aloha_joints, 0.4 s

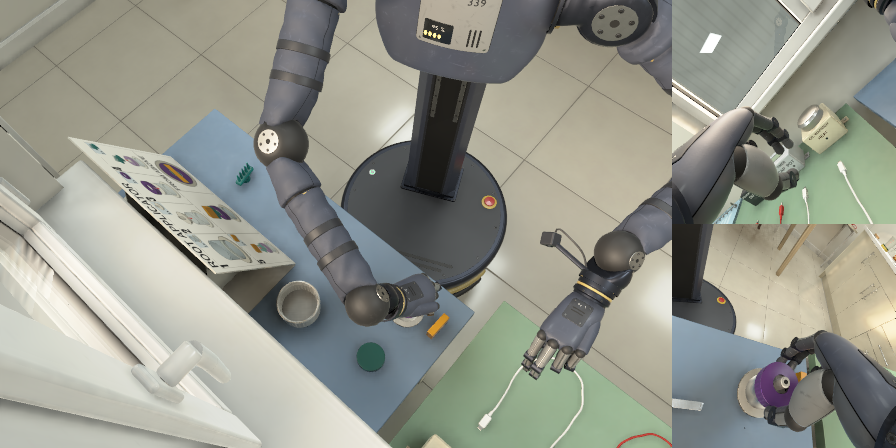R joints 58 5 -77 55 96 -79 -94, 476 46 64, 0 0 -100, -72 70 0, 52, tips 14 10 124, 25 77 125, 7 77 125, -10 40 62, -21 40 56. L joints 7 60 -29 113 12 -23 35, 548 280 173, 53 -5 -84, -76 41 -50, 26, tips 14 -26 124, 23 -67 125, 6 -67 125, -10 -40 66, -21 -39 60. Torso joints 738. Base. Camera 809 60 1144, -38 -17 -91, -31 95 -5
[0.116, 1.046, -0.502, 1.975, 0.213, -0.402, 0.604, 0.27, 0.014, -0.026, 0.124, 0.023, -0.067, 0.125, 0.006, -0.067, 0.125, -0.010, -0.040, 0.066, -0.021, -0.039, 0.060, 1.008, 0.090, -1.344, 0.965, 1.674, -1.384, -1.636, 0.54, 0.014, 0.010, 0.124, 0.025, 0.077, 0.125, 0.007, 0.077, 0.125, -0.010, 0.040, 0.062, -0.021, 0.040, 0.056, 0.738, 0.000, 0.000, 0.000]

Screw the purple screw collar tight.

[0.122, 1.047, -0.506, 1.971, 0.218, -0.401, 0.602, 0.27, 0.015, -0.026, 0.124, 0.023, -0.067, 0.125, 0.006, -0.067, 0.125, -0.010, -0.040, 0.065, -0.021, -0.039, 0.060, 0.905, 0.312, -1.343, 1.359, 1.394, -0.937, -0.780, 0.38, 0.018, 0.041, 0.118, 0.022, 0.062, 0.122, 0.006, 0.061, 0.121, -0.009, 0.041, 0.057, -0.021, 0.041, 0.053, 0.737, 0.000, 0.000, 0.000]
